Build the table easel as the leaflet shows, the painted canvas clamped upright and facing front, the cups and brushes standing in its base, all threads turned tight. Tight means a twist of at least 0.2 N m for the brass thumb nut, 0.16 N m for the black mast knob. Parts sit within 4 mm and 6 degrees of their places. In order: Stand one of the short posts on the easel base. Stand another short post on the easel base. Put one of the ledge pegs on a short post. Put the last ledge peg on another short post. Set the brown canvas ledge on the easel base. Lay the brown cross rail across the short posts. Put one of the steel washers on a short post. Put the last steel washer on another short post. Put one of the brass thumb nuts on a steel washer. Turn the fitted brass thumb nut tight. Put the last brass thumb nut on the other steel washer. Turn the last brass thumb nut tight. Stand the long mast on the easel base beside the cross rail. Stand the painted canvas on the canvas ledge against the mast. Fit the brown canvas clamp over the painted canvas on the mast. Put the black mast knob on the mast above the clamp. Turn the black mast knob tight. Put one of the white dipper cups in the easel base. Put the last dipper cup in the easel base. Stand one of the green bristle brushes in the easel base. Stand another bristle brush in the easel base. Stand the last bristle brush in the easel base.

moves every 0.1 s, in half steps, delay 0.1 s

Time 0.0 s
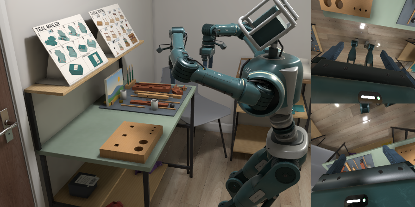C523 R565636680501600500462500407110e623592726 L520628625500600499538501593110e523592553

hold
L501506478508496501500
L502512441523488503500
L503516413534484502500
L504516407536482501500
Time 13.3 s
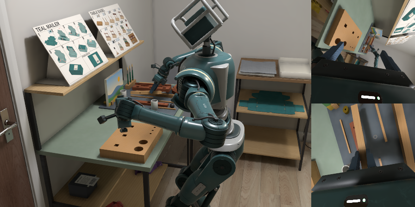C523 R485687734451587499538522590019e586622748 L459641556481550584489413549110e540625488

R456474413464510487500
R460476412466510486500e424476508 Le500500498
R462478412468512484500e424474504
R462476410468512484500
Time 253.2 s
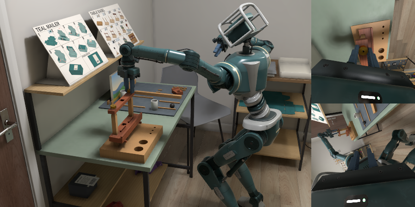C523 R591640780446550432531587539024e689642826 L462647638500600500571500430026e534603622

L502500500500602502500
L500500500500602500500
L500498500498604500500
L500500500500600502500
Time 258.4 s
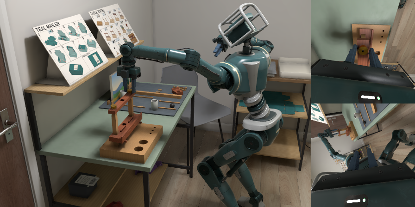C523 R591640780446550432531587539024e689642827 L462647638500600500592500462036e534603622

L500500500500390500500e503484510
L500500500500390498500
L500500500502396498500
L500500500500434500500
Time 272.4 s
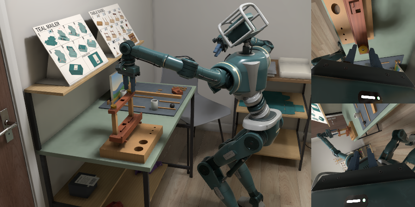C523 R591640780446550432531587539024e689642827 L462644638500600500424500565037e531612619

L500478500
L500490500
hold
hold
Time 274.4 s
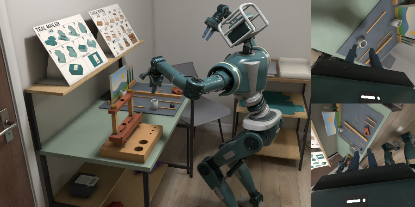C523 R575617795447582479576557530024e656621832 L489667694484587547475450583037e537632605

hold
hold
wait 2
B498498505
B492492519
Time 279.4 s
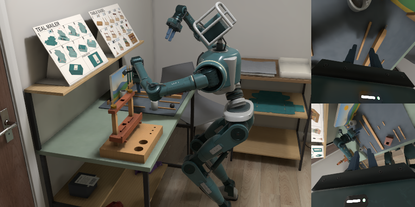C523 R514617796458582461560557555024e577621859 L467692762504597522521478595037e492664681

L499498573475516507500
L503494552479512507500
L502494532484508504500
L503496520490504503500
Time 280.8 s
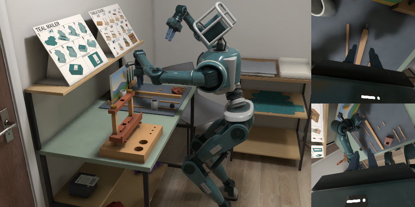C523 R514617796458582461560557555024e577621859 L467692778500600500534500594037e497651711

L500534498500500498500
L500530498
L500528498
L500526500
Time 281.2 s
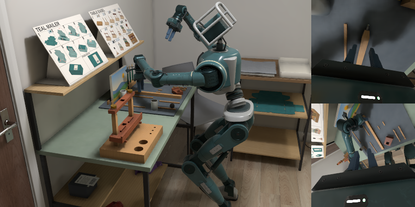C523 R514617796458582461560557555024e577621859 L468700778501600499534501594037e497655711

L502524502
L502514500
L500504500
hold
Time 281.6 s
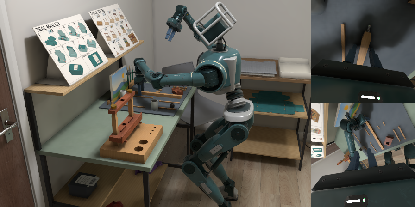C523 R514617796458582461560557555024e577621859 L468705778501600499534501594037e497657710

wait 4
L500498502
hold
hold
hold
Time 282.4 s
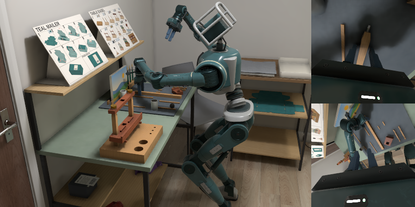C523 R514617796458582461560557555024e577621859 L468704778501600499534501594037e497657710

L500500500500500500463
hold
hold
hold
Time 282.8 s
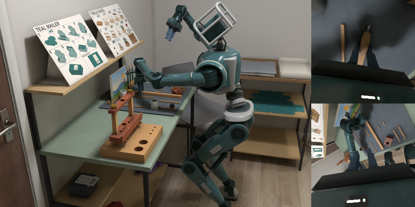C523 R514617796458582461560557555024e577621859 L468704778501600499534501594020e497657710

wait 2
L500496498
L500488498
L500480498500498500500
L500476498
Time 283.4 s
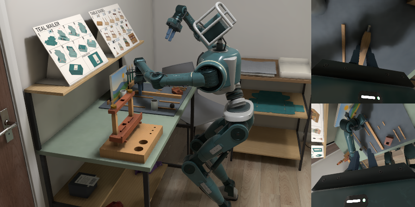C523 R514617796458582461560557555024e577621859 L468703778501600499534501594019e497657710

L500474498
L500470500
L500474500
L500484500498500498500
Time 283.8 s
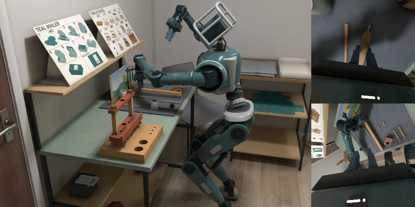C523 R514617796458582461560557555024e577621859 L467698778501600499533501594019e496654710

hold
hold
hold
L490478501511504507500e493506481
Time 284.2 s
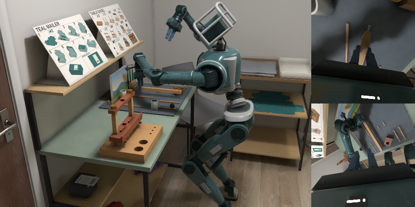C523 R514617796458582461560557555024e577621859 L467696778501600498534501594019e497653711

L480456505520506515500
L474440503525506519500
L476434499525506519500
L479424493523506521500
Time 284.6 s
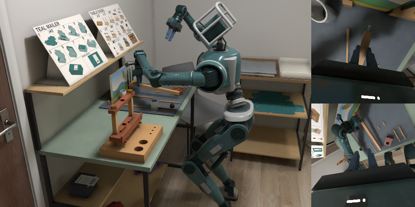C523 R514617796458582461560557555024e577621859 L464688778492599510537493593019e494652705

L484414486519506522500
L489410481517504522500
L493408477515504522500
L497410474515504522500
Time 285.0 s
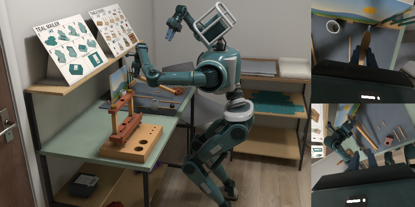C523 R514617796458582461560558555024e577621859 L460671776477594526542486589019e491648695

L499414476515504520500e493482465
L500446484
L499480494503500504500
hold
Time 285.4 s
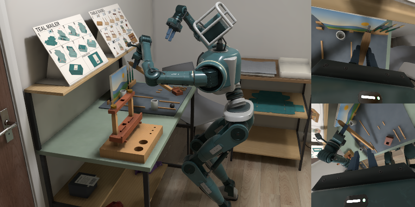C523 R514617795458582461560557555024e577621859 L460655771466587535547483587019e490644688

hold
L500502500
hold
L500502500
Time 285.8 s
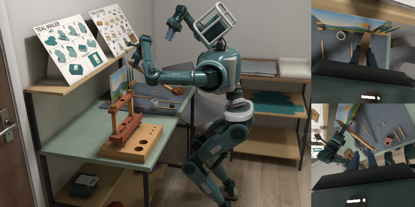C523 R514617796458582461560557555024e577621859 L460654771465587535547483587019e490643687

L500502500
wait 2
L500500500
hold
B499501501
B499505506
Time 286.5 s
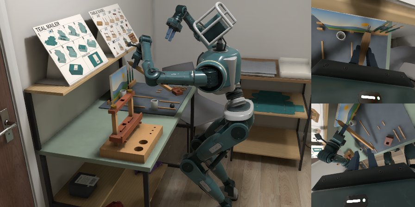C523 R514617796458582461560557555024e577621859 L459655771465587535547483587019e490644687

B499511513
B498517519
B497522525
B496527531
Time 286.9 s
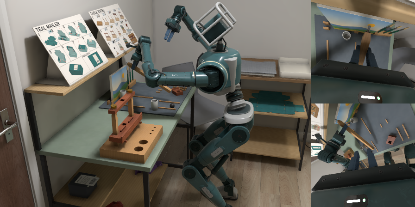C523 R511617789459582459558558557024e572621854 L457655763464587534544484588019e490644680

B496531535
B496533538
B495535541
B495536542
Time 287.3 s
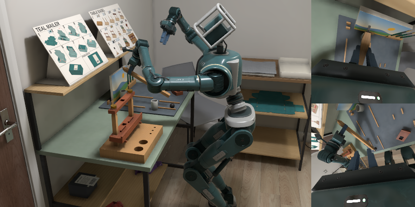C523 R504617768464582456552557563024e558621838 L453655736460587530535483592019e494644657

B495537542
B495536541
B495534539
B496531536
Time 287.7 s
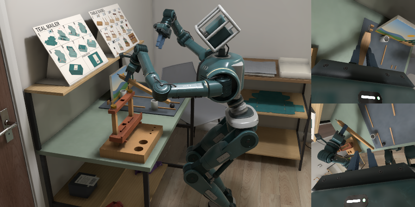C523 R498617740469582451544557569024e542621817 L451655703457587525523483596019e502644629

B496527532
B497522527
B498518521
B499513514
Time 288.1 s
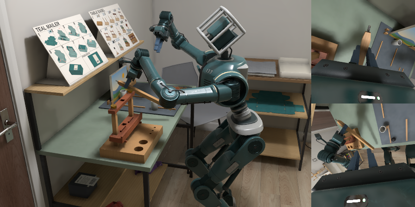C523 R496617719474582449537557573024e532621800 L453655677455587521514483598019e510644609

B499507508
hold
hold
hold
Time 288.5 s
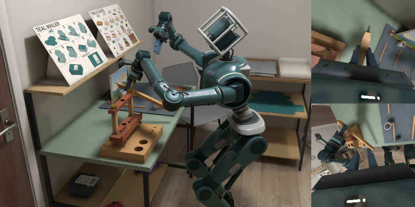C523 R496617713476582448535557574024e530621794 L454655670454587520511483598019e513644603

hold
hold
hold
L484460488504500514500
L469422476506502529500
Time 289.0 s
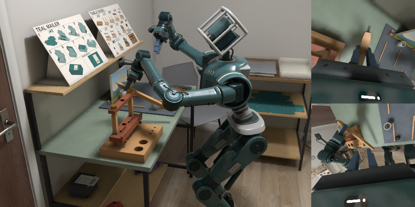C523 R496617713476582448535557574024e530621795 L454655670454587520511483598019e513644603

L462402471507502535500
L462404471507502535500
L464406472509502535500
L466406470509502535500
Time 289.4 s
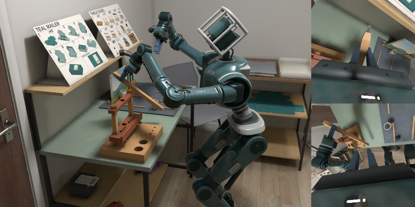C523 R496617713476582448535557574024e530621795 L446637665436573524516482597019e515638598

L468406472507502535500e506488487
L470406472507500535500
L472410471507500535500
L475410467509500535500
